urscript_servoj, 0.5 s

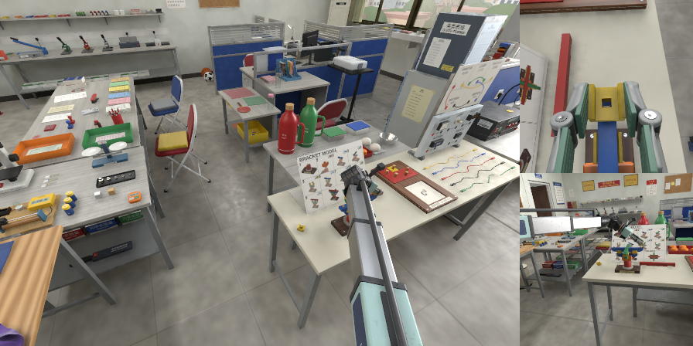R joints -12 85 170 161 -48 -58 -111, 956 46 205, 59 -52 -62, -66 -76 0, 31. Torso joints 704. Base. Camera 33 206 926, 71 32 -63, 42 -91 0
servoj([-0.2092, 1.4828, 0.170, 0.161, -0.8338, -1.0169, -1.9337])
rq_move(173)
set_torso([0.704])
set_base([0.000, 0.000, 0.0000])

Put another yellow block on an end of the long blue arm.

servoj([-0.2111, 1.4659, 0.170, 0.161, -0.8449, -1.0013, -1.9101])
rq_move(255)
set_base([0.000, 0.000, 0.0002])
